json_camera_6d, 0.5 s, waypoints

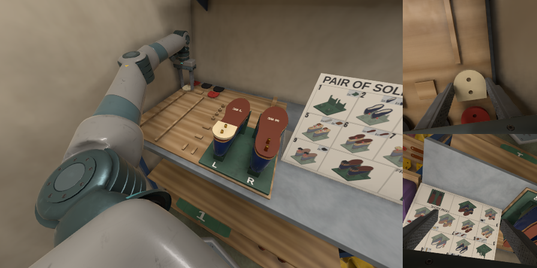R 406 90 128, 14 24 96, -97 -18 19, 128. L -91 -309 873, 4 67 74, -87 -34 35, 64. Base. Camera 413, 0 -72 -69
{"right": {"position": [0.406, 0.090, 0.128], "rotation": [-0.217, 0.954, -0.209, -0.966, -0.178, 0.187], "gripper": 0.128}, "left": {"position": [-0.091, -0.309, 0.873], "rotation": [-0.485, 0.665, -0.569, -0.874, -0.336, 0.352], "gripper": 0.064}, "base": [0.000, 0.000, 0.000]}

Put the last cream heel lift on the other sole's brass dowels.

{"right": {"position": [0.405, 0.090, 0.129], "rotation": [-0.217, 0.954, -0.209, -0.966, -0.178, 0.187], "gripper": 0.128}, "left": {"position": [-0.080, -0.322, 0.840], "rotation": [-0.485, 0.664, -0.569, -0.873, -0.336, 0.353], "gripper": 0.059}, "base": [0.000, 0.000, 0.000]}
